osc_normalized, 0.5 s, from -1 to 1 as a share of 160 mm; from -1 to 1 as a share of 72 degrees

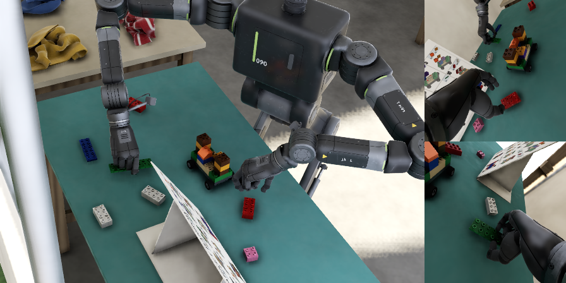R 457 -247 33, 0 0 -100, 62 79 0, 15, tips 17 25 107, 17 67 108, 6 44 66, -10 41 58, -21 40 53. L 372 111 102, 0 0 -100, -40 91 0, 45, tips 15 -17 124, 24 -77 126, 6 -76 126, -10 -40 66, -22 -40 59. Base. Camera 1445 511 1341, -65 -33 -69, -52 85 8

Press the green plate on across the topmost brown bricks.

[-0.279, 0.348, 0.315, -0.002, 0.000, -0.310, 0.98, 0.000, 0.000, 0.000, 0.000, 0.000, 0.000, 0.000, 0.007, -0.019, -0.006, 0.006, -0.006, -0.002, 0.006, -0.006, -0.003, 0.001, 0.001, 0.000, 0.000, 0.000, 0.07, 0.000, 0.000, 0.000, 0.000, 0.000, 0.000, 0.000, 0.000, 0.000, 0.000, 0.000, 0.000, 0.000, 0.000, 0.000, 0.000, 0.000, 0.000]
